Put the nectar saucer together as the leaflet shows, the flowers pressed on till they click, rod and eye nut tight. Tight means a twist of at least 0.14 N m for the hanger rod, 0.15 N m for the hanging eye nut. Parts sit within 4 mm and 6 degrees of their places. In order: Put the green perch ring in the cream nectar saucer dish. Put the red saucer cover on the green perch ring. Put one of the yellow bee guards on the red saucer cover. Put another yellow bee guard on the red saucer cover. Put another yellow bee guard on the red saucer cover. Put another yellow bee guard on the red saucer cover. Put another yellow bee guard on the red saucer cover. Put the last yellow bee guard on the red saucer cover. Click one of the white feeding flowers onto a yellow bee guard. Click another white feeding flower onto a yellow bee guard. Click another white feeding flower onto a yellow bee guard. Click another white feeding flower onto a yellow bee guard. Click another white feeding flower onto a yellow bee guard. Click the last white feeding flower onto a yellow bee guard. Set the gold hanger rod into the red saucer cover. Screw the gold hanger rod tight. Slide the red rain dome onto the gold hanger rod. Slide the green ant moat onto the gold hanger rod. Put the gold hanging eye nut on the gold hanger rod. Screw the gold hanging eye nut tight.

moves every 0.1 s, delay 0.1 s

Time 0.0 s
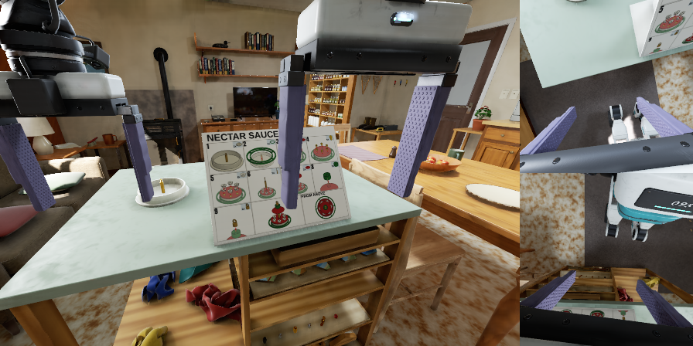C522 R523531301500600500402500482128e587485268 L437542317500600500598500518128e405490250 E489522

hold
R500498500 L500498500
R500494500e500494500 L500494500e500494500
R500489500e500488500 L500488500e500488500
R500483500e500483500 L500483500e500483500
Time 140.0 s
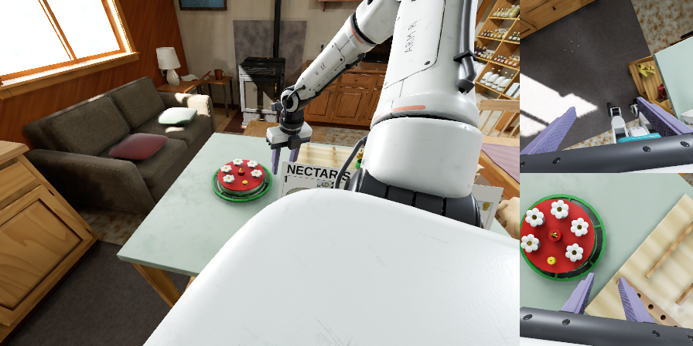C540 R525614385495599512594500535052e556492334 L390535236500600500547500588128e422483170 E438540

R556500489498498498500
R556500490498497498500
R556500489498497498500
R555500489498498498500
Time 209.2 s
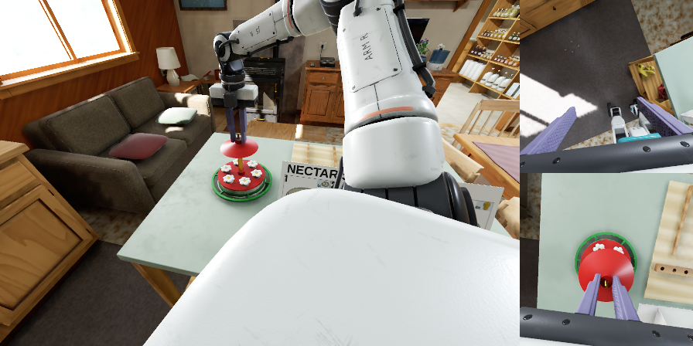C540 R481591394501600501598499478025e533500345 L390535236500600500547500588128e422483170 E438540

R500505500
hold
R500500500
hold
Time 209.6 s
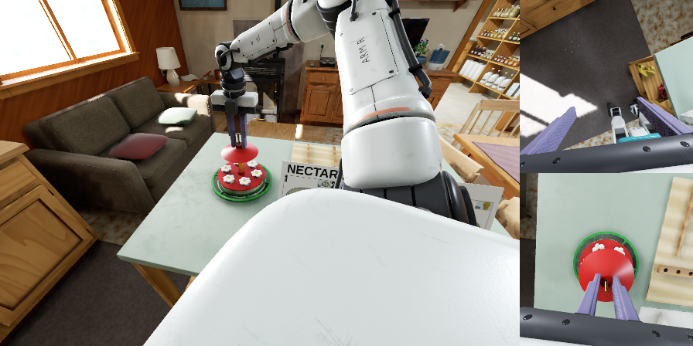C540 R481593394501600501598499478025e533501345 L390535236500600500547500588128e422483170 E438540

R500500500500500500511
hold
hold
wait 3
R500498500
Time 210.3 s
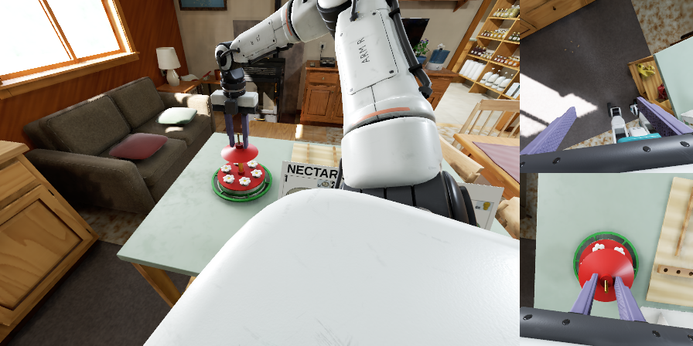C540 R481593394501600501598499478036e533501346 L390535237500600500547500588128e422483170 E438540

R500491500
R500482500
R500470500
R502464500500500500532
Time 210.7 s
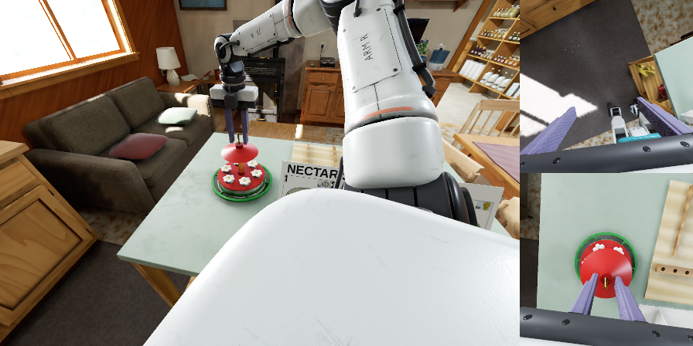C540 R481586394501600501598499478036e533498344 L390535236500600500547500588128e422483170 E438540

R514476502
R529495505
R542508507500500500500
R550513508501500500500
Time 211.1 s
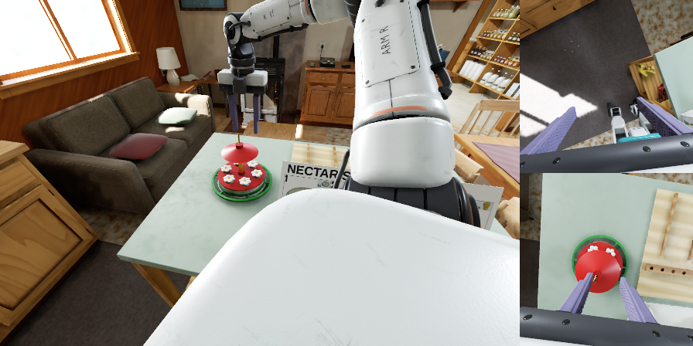C540 R492581396501600502598500478068e543497342 L390535237500600500547500588128e422483170 E438540

R552515508501500499500
R552516508501500499500
R552516508501500499500
R552516508501500499500
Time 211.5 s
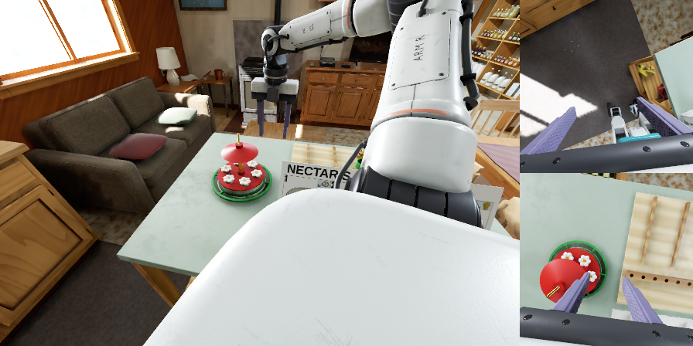C540 R515588399500600503598500478068e559501339 L390535236500600500547500588128e422483170 E438540

R552515508501500499500
R553515509
R553515509501500499500
R552515508502500499500
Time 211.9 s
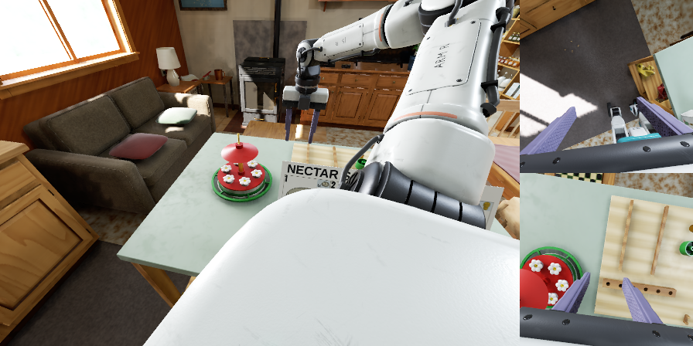C540 R538595403500600505598501479068e569504335 L390535236500600500547500588128e422483170 E438540

R552514508
R552514508
R552515509501500499500
R552516509502500499500
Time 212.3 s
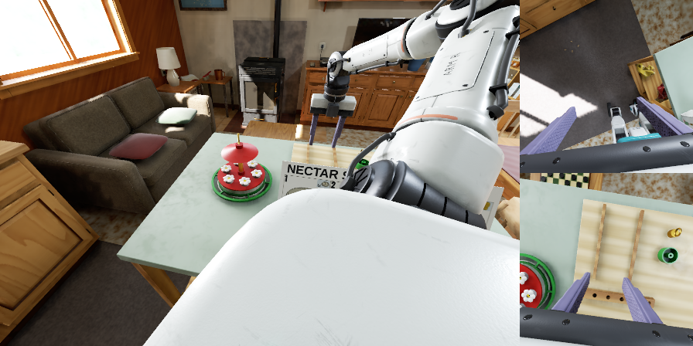C540 R561601406501600506598500479068e575508333 L390535236500600500547500588128e422483170 E438540

R552515508
R552515508501501499500
R552515508501501499500
R552515509502500499500
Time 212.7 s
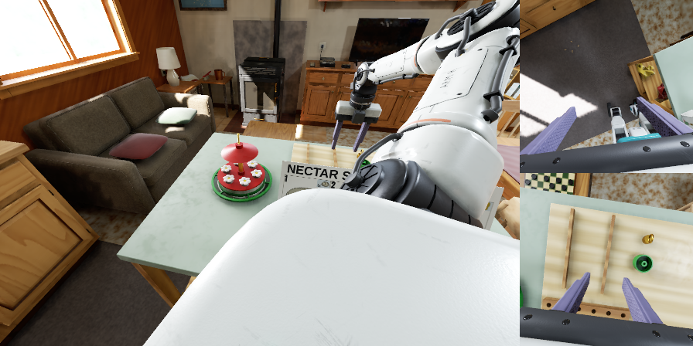C540 R584608410501600508598501478068e579515334 L390535236500600500547500588128e422483170 E438540

R551514509
R548514507
R534514505501500499500
R519513504
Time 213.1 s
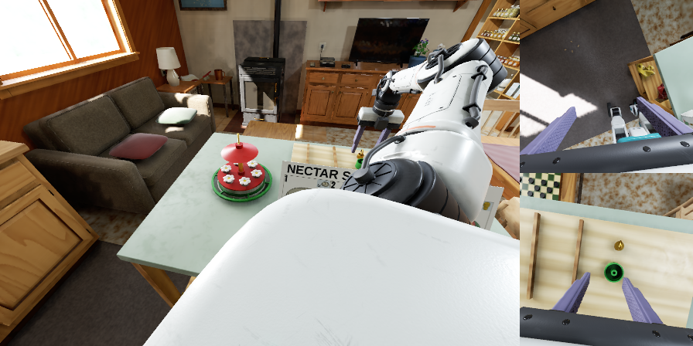C540 R604614413501600509598501479068e579527338 L390535236500600500547500588128e422483170 E438540

R509508502
hold
hold
hold
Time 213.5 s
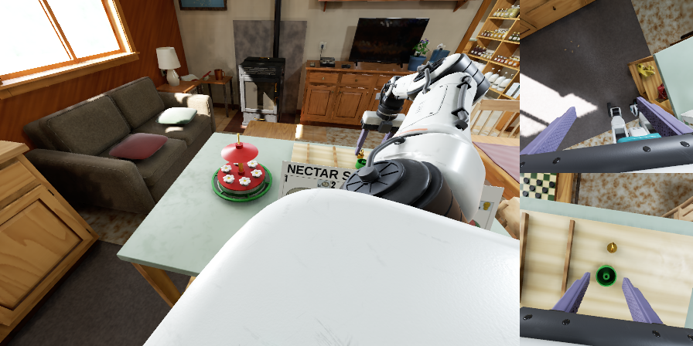C540 R606617413502600510598500479068e579529339 L390535236500600500547500588128e422483170 E438540

R500507500
R500515500501501499500
R499521500
R500522500
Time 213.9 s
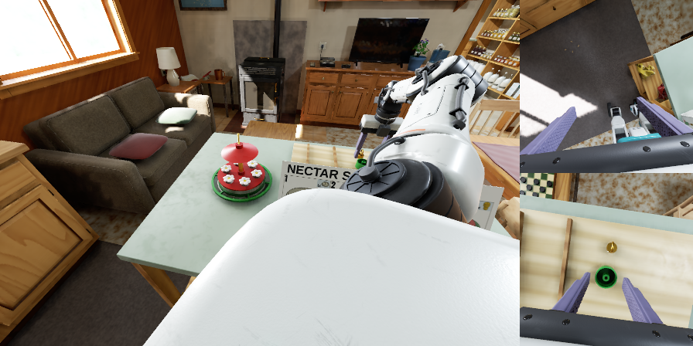C540 R606622413503599511597500478068e579531339 L390535237500600500547500588128e422483170 E438540

R500520500
R500516500
R500509500
hold
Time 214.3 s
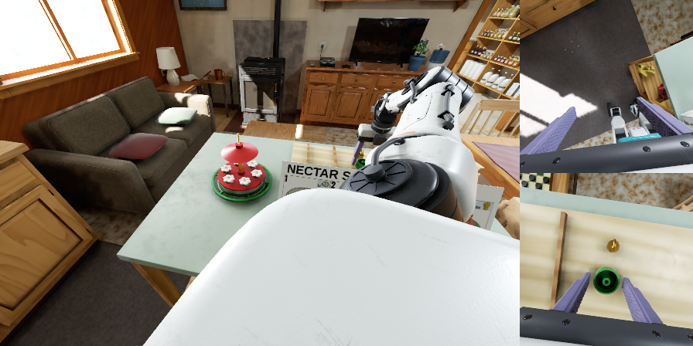C540 R606629413503599511597500478068e577535341 L390535237500600500547500588128e422483170 E438540

hold
R500500500500500499460
R500500500500500500460
R500500500500500500460
